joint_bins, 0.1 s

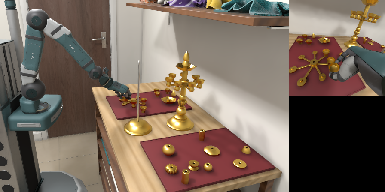R joints -12 5 138 -10 43, 512 131 77, 19 46 -87, 93 -36 2, 20, tips 15 23 124, 15 71 125, 6 45 63. Torso joints 472. Base. Camera 561 -1132 619, 5 92 -39, 100 -4 3

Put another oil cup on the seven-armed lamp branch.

124 130 128 125 129 12 128 128 128 128 128 128 128 128 128 128 128 128 128
